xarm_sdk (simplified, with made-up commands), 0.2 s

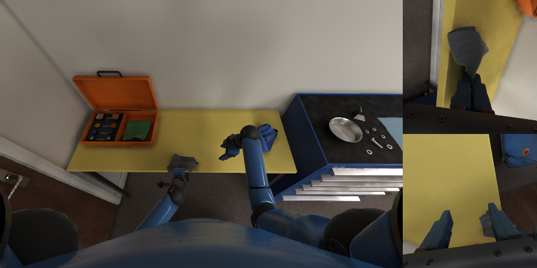R 490 -113 99, 8 39 -92, -98 19 0, 63. L 431 103 48, 79 0 -62, 62 1 79, 7. Base. Head 0 57. Camera 100 0 887, 54 0 -84, 0 -100 0
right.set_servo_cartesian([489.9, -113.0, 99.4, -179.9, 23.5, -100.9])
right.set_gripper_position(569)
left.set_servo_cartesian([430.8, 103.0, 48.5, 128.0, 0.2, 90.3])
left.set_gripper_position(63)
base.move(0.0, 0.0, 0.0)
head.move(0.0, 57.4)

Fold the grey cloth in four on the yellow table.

right.set_servo_cartesian([496.7, -94.2, 94.4, -179.6, 30.2, -101.3])
right.set_gripper_position(614)
left.set_servo_cartesian([443.0, 101.9, 63.4, 135.5, 0.2, 90.4])
left.set_gripper_position(0)
base.move(0.1, 0.0, 0.0)
